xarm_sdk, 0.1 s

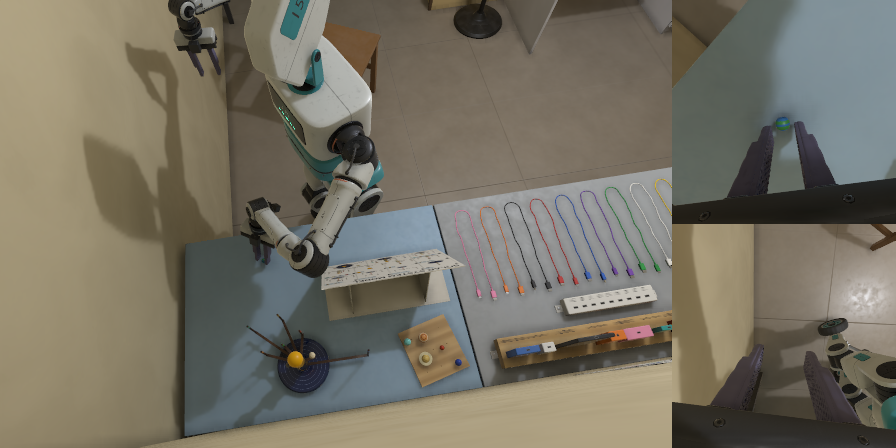R 240 -460 301, 0 0 -100, -87 49 0, 52. L 422 172 34, 27 19 -94, -55 84 1, 28. Base. Camera 393 752 1395, -18 -37 -91, -85 53 -5
right.set_servo_cartesian([240.3, -460.0, 300.9, -180.0, 0.1, -119.3])
right.set_gripper_position(343)
left.set_servo_cartesian([421.8, 172.2, 33.9, 179.3, 19.5, -147.0])
left.set_gripper_position(184)
base.move(0.0, 0.0, 0.0)

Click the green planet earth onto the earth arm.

right.set_servo_cartesian([240.4, -460.3, 300.9, -180.0, 0.1, -119.3])
left.set_servo_cartesian([422.2, 172.9, 33.5, 179.3, 1.8, -147.5])
